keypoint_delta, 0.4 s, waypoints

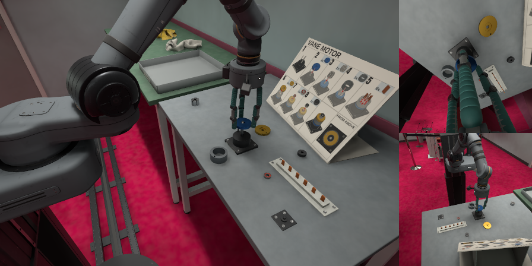R 124 434 635, 0 100 0, 85 0 53, 56. Base. Camera 535, -3 60 80, 100 5 0

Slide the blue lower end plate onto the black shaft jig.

R500510500508500505493500496 B500500500
